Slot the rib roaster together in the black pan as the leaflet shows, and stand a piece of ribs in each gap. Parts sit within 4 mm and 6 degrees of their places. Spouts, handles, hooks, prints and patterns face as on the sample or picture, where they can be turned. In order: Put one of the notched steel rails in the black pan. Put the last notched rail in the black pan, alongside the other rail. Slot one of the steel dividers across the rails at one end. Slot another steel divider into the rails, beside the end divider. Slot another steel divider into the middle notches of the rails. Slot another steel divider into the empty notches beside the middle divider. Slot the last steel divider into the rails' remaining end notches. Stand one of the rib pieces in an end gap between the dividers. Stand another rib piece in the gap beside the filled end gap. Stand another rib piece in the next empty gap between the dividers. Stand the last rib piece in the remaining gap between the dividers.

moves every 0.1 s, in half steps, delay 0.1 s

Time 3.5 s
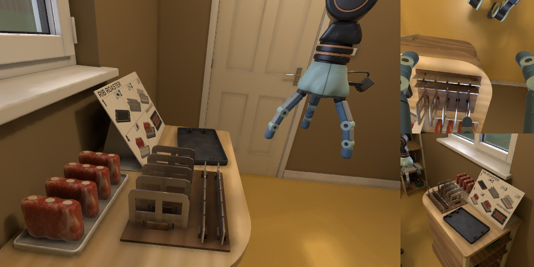C523 R562541357500600500459500409142t500418647i571541647m429541647e625431321

hold
B501498502
B505494509
B510488517
B515482525
B520476533
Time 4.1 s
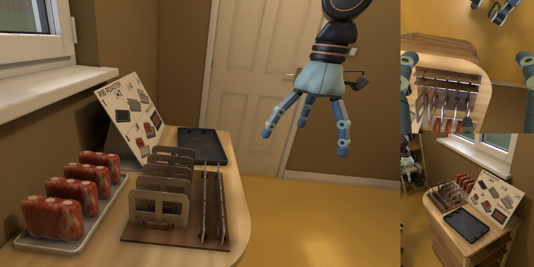C523 R559541358500600500462500408142t500418647i571541647m429541647e624431324

B523472538
B525470542
B527468545
B528467547
B528467547
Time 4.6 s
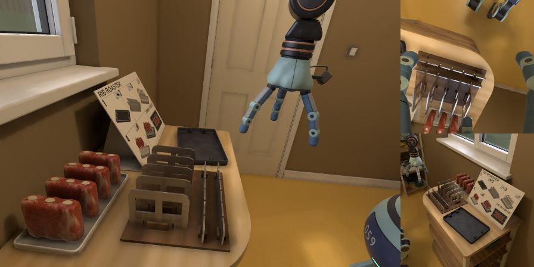C523 R547541366500600500477500403142t500418647i571541647m429541647e616431341

B527468545
B524471541
B521475536
B518479530
B513484522
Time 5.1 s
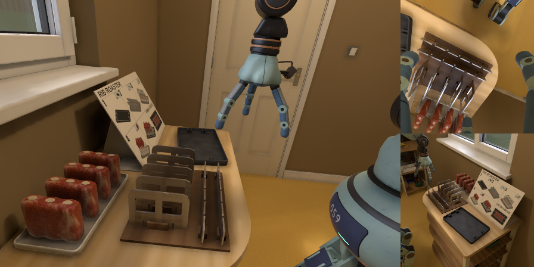C523 R533541371500600500493500400142t500418647i571541647m429541647e605431358

B508490514
B503496506
hold
hold
hold
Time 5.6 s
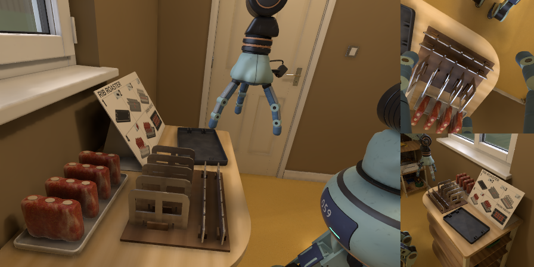C523 R530541372500600500496500400142t500418647i571541647m429541647e602431362

hold
R496514502500502500500t500504500i496498500m504498500
R496528502500506500500t500512500i490494500m510494500
R495534503500516500500i490494500m510494500
R493534504500526500500t500510499i491495499m509495499
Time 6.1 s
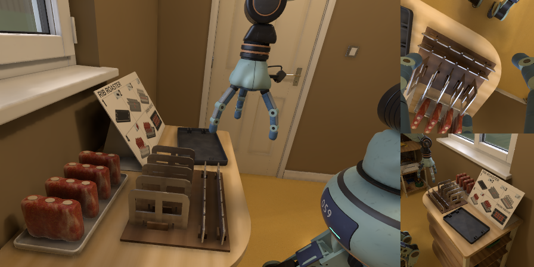C523 R529545372500600500492500400132t500426647i564537647m436537647e600431363

R495534503500532500500t500507500i491495500m509495500
R495532503500534500500t500506500i490495500m510495500
R495530503500534500500t500505500i490494500m510494500
R495528503501534502500t500506500i490494500m510494500
R496528502501534502500t500507500i490494500m510494500
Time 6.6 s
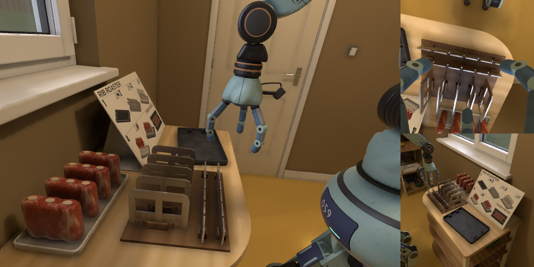C523 R528554373500600500462500407103t500437647i550529647m450529647e592434364

R496526500498534501500t500508500i490494500m510494500
R494524501498532501500t500508500i490494500m510494500
R495522503500532500500t500509500i490494500m510494500
R496522502500534500500t500509500i490494500m510494500
R496522502500534500500t500509500i489494500m511494500
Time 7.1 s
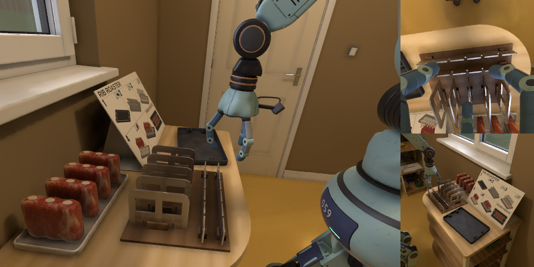C523 R526561374500600500435500424073t500449647i536521647m464521647e587436364

R498520501500534500500t500512500i489494500m511494500
R496520502501534502500t500512500i495497500m505497500
R496520502501534502500t500512500i495497500m505497500
R498520501500534500500t500512500i497498500m503498500
R498520501500534500500t500503499i494496498m506496498
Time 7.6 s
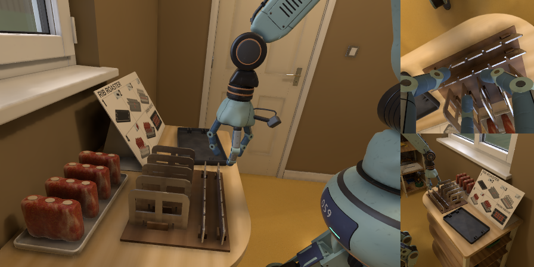C523 R526566374499600500414499450045t500466647i525514647m475514647e582438365

R496522502498534501500t500512496i482490492m518490492
R496526502498532501500t500504499i496498499m504498499
R496530502500534500500t500513496i488493494m512493494
R494536501500534500500t500499502i509505504m491505504
R494542501500534500500
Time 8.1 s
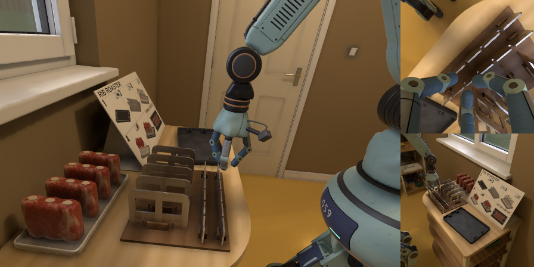C523 R525574375499600500402499481018t500479644i513507642m487507642e576441366

R495550503500532500500
R495554503500528500500
R496548502501516502500
R498538501501506502500
R500522500
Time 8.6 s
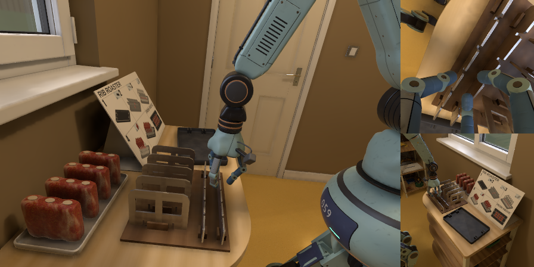C523 R523587375499600500400499504035t500474646i522513647m478513647e565448367

hold
hold
hold
R503514501t500505500i496498500m504498500
R504528503
R502536504499500498500i496497500m504498500
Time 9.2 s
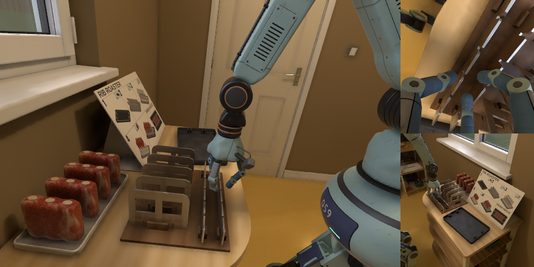C523 R523590375499600500400499504034t500475646i522513647m478513647e562450368

R501540502t500505500i496497500m504497500
R500538500t500505500i496497500m504497500
R500530500i495498500m504497500
R500516500t500505500i495498500m505498500
R500506500t500505500i495498500m505498500
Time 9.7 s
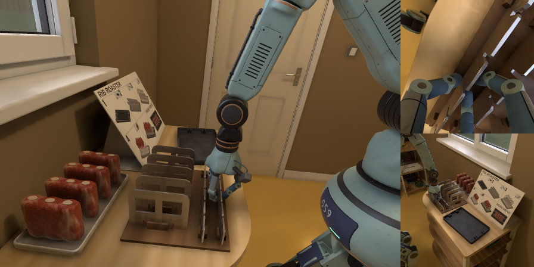C523 R524600376500600500400500504019t500483646i516509647m484509647e555457369

Ri495497500m505498500
Rt500505500i495497500m505497500
Rt500499500i495497500m505497500
Rt500499500i495497500m505497500
Ri495496499m501499499
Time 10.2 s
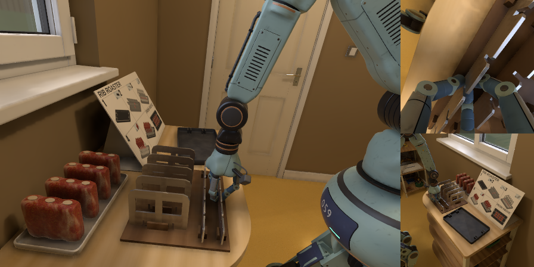C523 R524600376500600500400500504007t500488647i509506647m491506647e555457369

Rt500508496i493495495m507495495
Rt500519490i480488484m520488484
Rt500528482i470483471m531482472
Rt500529481i469482469m532482470
R500496500i470482470
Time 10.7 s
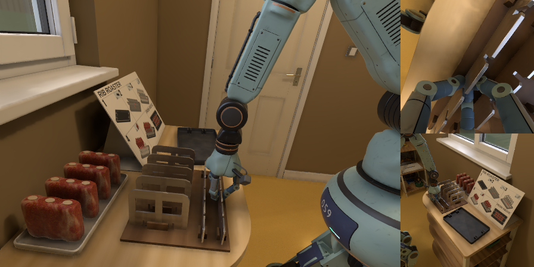C523 R524601376500600500400500504000t500489646i505503645m494503645e555457369

R500482500
R499466503
R500464504
R498468510
R491474531
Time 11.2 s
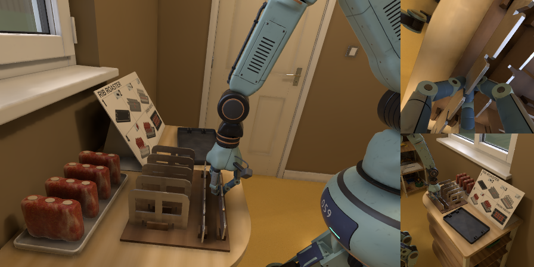C523 R524595376499600500400499504000t500490646i504504645m495504645e558454369

R484474557
R480476581500498500500
R477476597
R476478604500498500500
R475480602
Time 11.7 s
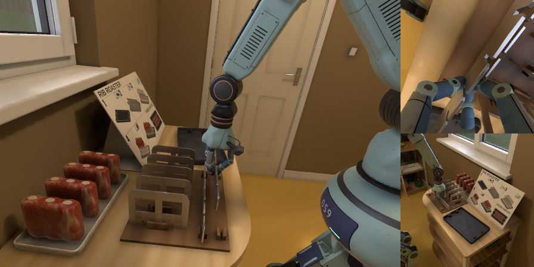C523 R519589393499600500400499503000t500490646i504504645m495504645e562452377

R475482602502496499500
R473482603502492499500
R473492603502490499500
R472502601502488499500
R470508600
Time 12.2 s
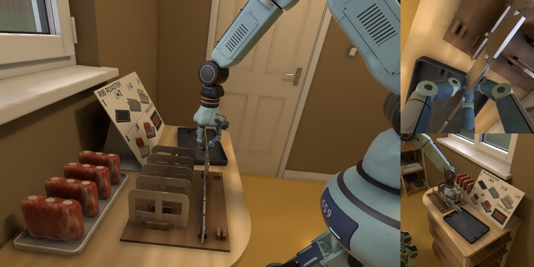C523 R512585422500600499400500497000t500490646i504504645m495504645e560458390

R470510600501496502500
R470512600501496502500
R469514598
R471516593502498499500
R475516580
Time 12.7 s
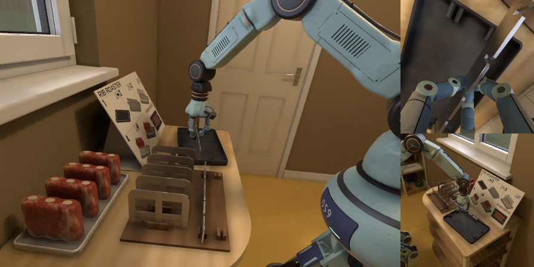C523 R504588450500600499400500492000t500490646i504504645m495504645e555473405

R484516553
R492514529
R496506511
hold
hold
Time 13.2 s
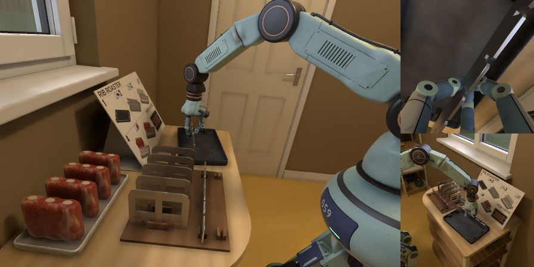C523 R500593463501600499400501491000t500490646i504504645m495504645e553484413

hold
hold
hold
R502504499500498500500
R502512499
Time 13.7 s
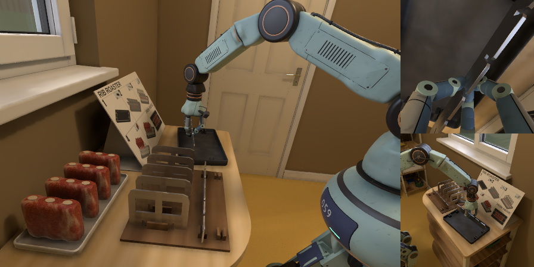C523 R500593463500600500400500491000t500490646i504504645m495504645e553484413

R501518497499498498500
R499520498
R500520500
R500520500
R500520500
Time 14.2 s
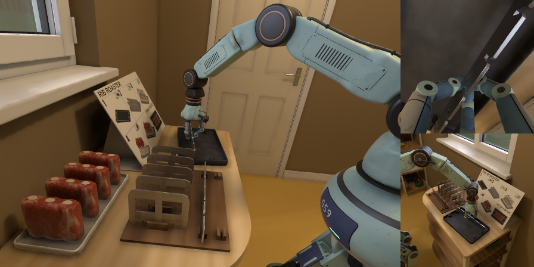C523 R500598463501600499401501490000t500490646i504504645m495504645e552487413

R500516500
R500508500
R500502500
hold
hold
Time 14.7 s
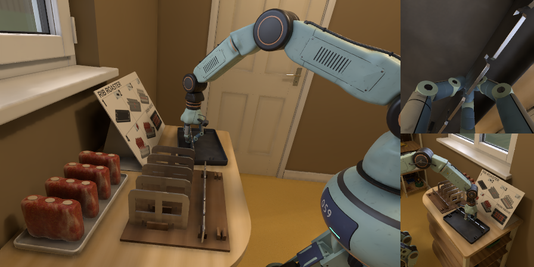C523 R500601463501600499401501490000t500490646i504504645m495504645e551489414

Rt500514492i483489487m517490488
Rt500501500i499500500m501500500
Rt500498500i502501500m498501500
Rt500496500i503502500m497502500
Rt500491500i509504500m492504500
Rt500490500i509504500m492504500
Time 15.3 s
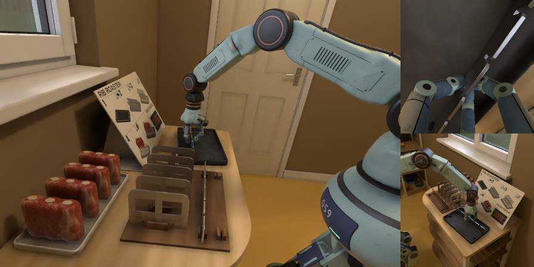C523 R500602463501600499401501490005t500487646i507506646m492506646e551490414

Rt500494500i508504501m492503501
Rt500499500i505502501m495502501
R500492500
R500476500
R500462500i501500500
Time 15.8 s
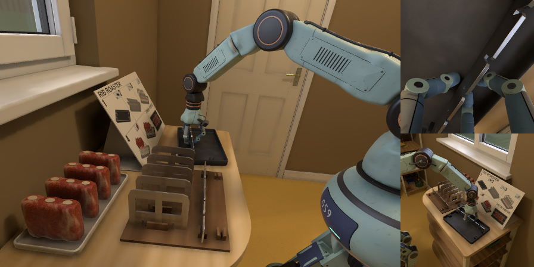C523 R500601463501600499401501490023t500480646i516510647m484510646e551489414

R502456499
R502460495
R504472487
R511478468
R518482442
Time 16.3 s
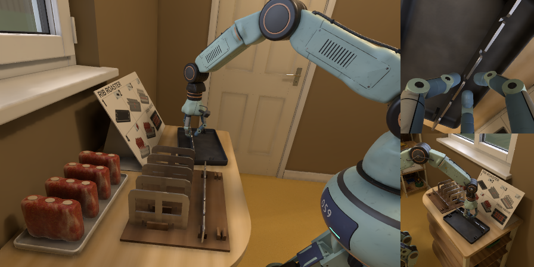C523 R501591461501600500401501490023t500480646i517510647m483510646e553482412

R524482423
R527482411
R529482405500502500500
R529482402
R531482402498504501500
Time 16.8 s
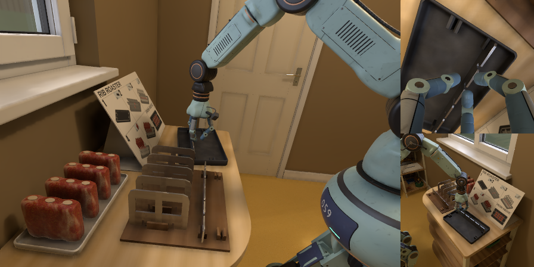C523 R507586440501600500400501491023t500480646i517510647m483510646e557466399

R531484402498506501500
R530486404498508501500
R527488406500510500500
R521492402500510500500
R512498400498508501500
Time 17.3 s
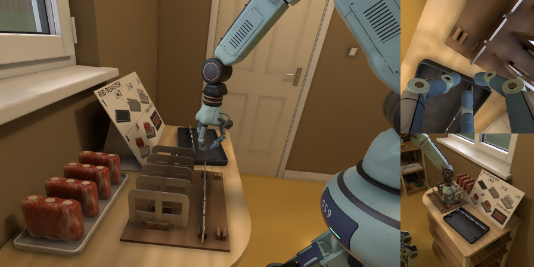C523 R515582414499600501400499497023t500480646i517510647m483510646e563453385

R503508403498506501500
R495516400
R487522406499504498500
R482526415
R483526435498502501500
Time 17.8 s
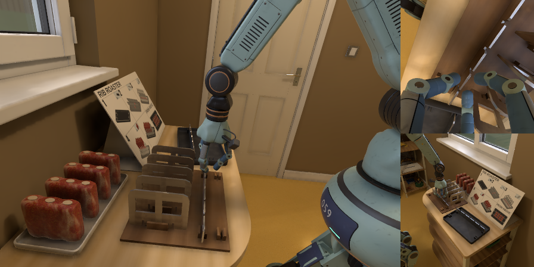C523 R515585386499600501400499503023t500480646i517510647m483510646e562451372

R489524461
R496516482
R497508495
hold
hold
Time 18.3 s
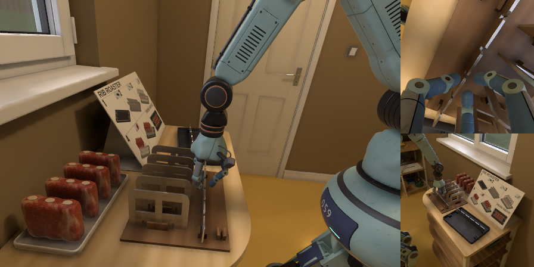C523 R513590376499600500400499504023t500480646i517510647m483510646e558454368

hold
R500512500
R500524500t500504500i496497500m504497500
R499534498
R499536498t500504500i495497500
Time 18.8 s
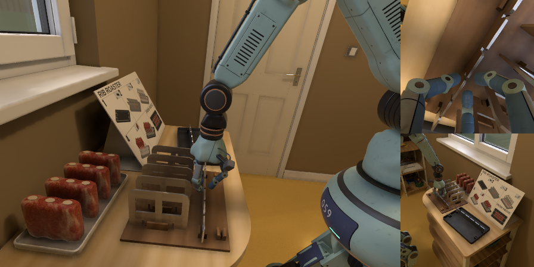C523 R513593376499600500400499504022t500481646i517510647m484510647e556455369

R500534500t500504500i495498500m504498500
R500526500t500504500i495498500m504498500
R500516500t500504500i495497500m504498500
Rt500504500i495497500m505497500
Rt500499500i495497500m505497500
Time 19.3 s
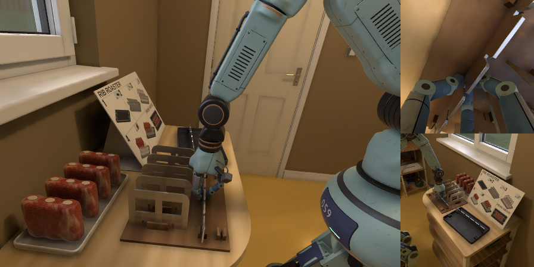C523 R512601376499600500400499504008t500487646i510506647m490506647e551461369

Rt500501500m501499500
Rt500511494i486491490m513492491
Rt500523487i475485479m524486480
Rt500529480i469481468m532481469
Rt500527481i469481469m531482470
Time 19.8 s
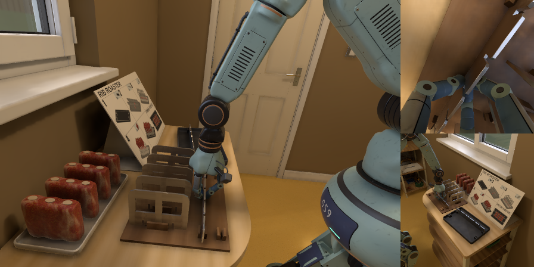C523 R512601376499600500400499504000t500489646i505504646m494504646e551461369

Rt500527482
R500494500
R500482500
R501466502
R504458504
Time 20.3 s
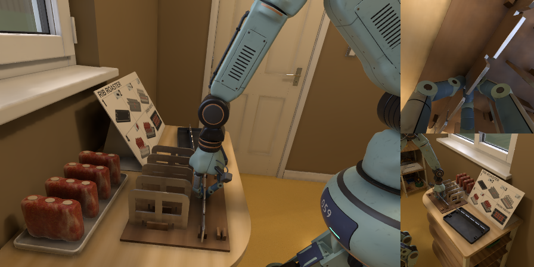C523 R512599376499600500400499504000t500490646i504504646m494504645e552460369

R510458511
R521460534500498500500
R532462560500496500500
R528472582500496500500
R518486598499496498500
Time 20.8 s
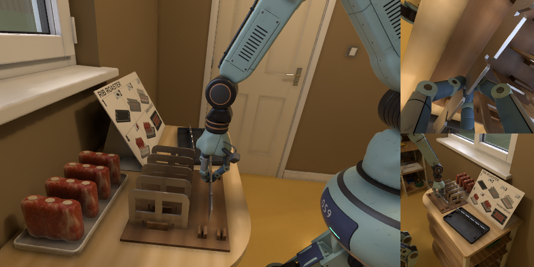C523 R517589384499600500400499502000t500490646i504504646m494504645e561452372

R507496604501494497500
R502500606502494499500
R499502601502492499500
R498502595502490499500
R496502596502490499500
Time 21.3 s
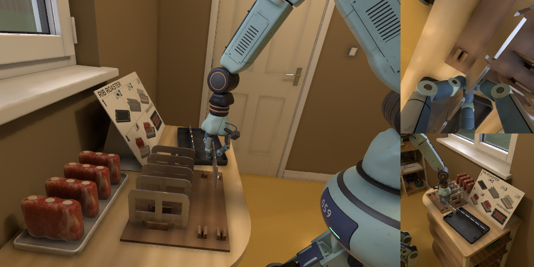C523 R520588412499600500400499496000t500490646i504504646m494504645e562454386

R496502603
R497504606500496500500
R497504606
R496504605
R498506604503498501500
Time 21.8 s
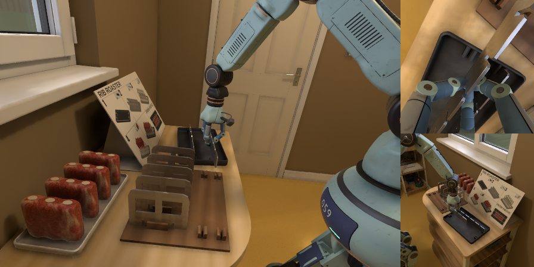C523 R519589440500600499400500491000t500490646i504504646m494504645e561462400

R498508595
R497508580
R498508555
R498508528
R501504511
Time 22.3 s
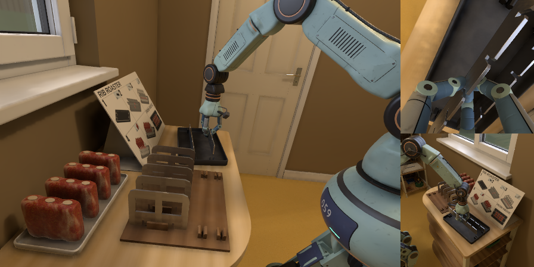C523 R518591463499600499401499489000t500490646i504504646m494504645e561473413

R501500502
hold
hold
hold
hold
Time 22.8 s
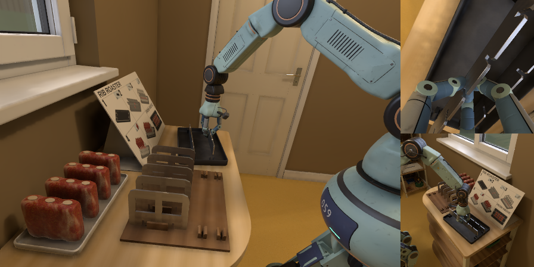C523 R518592465499600500401499490000t500490646i504504646m494504645e561474414

hold
hold
R499504498499498498500
R499512498
R499518498497498499500
R502520499497498499500
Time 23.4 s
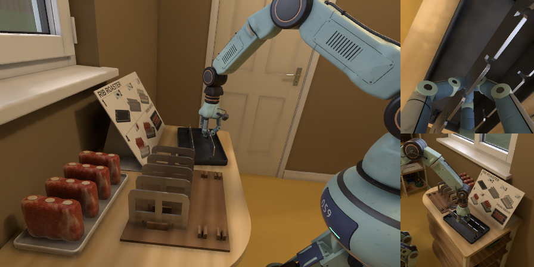C523 R518594465500600499401500489000t500490646i504504646m494504645e560475414

R502522499
R500522500
R500520500
R500518500
R500508500
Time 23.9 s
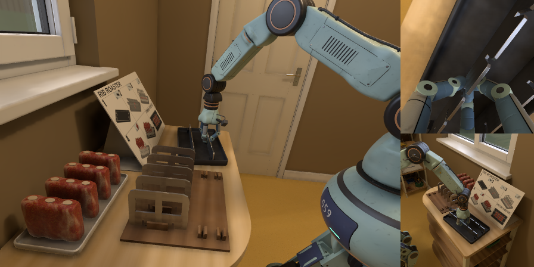C523 R518601464500600498401500488000t500490646i504504646m494504645e559479416

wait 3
R502502499t500521488i476485479m524486480
Rt500507496i491494494m509495494
Rt500499500i501500500m499500500
R500502500t500497500i503501500m497501500
Rt500495500i504502500m496502500
